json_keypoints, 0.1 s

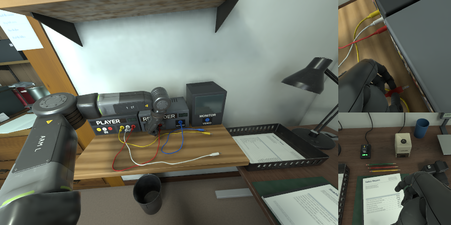R 459 -279 162, 38 42 -82, 18 -91 -38, 50, tips 15 2 125, 15 91 125, 7 43 74, -10 40 66, -21 39 60. L 510 366 32, 43 -14 -89, 51 -78 37, 0, tips 18 -36 106, 19 -56 108, 6 -45 62, -11 -43 56, -22 -42 51. Base. Head 33 22. Camera 158 50 407, 71 50 -50, 53 -84 -9
{"right": {"points": [412.9, -329.4, 261.0, 452.5, -247.2, 175.6, 465.2, -310.4, 149.1], "thumb": [15.2, 2.4, 124.7], "index": [14.9, 91.0, 125.0], "middle": [6.6, 43.4, 73.6], "ring": [-10.0, 40.3, 66.3], "little": [-21.1, 38.8, 59.8]}, "left": {"points": [457.8, 382.8, 139.3, 515.2, 358.4, 36.2, 504.8, 374.2, 28.7], "thumb": [17.9, -35.6, 106.2], "index": [18.7, -56.4, 107.9], "middle": [6.4, -45.4, 62.1], "ring": [-10.5, -43.4, 55.7], "little": [-22.1, -41.9, 50.8]}, "base": [0.0, 0.0, 0.000], "head": [0.569, 0.383]}

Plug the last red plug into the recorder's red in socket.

{"right": {"points": [413.0, -329.6, 261.0, 452.6, -247.4, 175.7, 465.2, -310.4, 149.2], "thumb": [15.0, 2.7, 124.7], "index": [15.4, 90.5, 124.9], "middle": [6.6, 43.4, 73.7], "ring": [-10.0, 40.4, 66.2], "little": [-20.8, 38.7, 59.9]}, "left": {"points": [463.3, 383.1, 139.2, 521.2, 360.8, 36.0, 510.4, 376.0, 28.6], "thumb": [18.9, -43.2, 102.8], "index": [20.0, -49.5, 103.9], "middle": [6.4, -45.0, 61.7], "ring": [-10.8, -43.7, 55.5], "little": [-21.5, -41.5, 51.4]}, "base": [-0.1, -0.1, 0.000]}
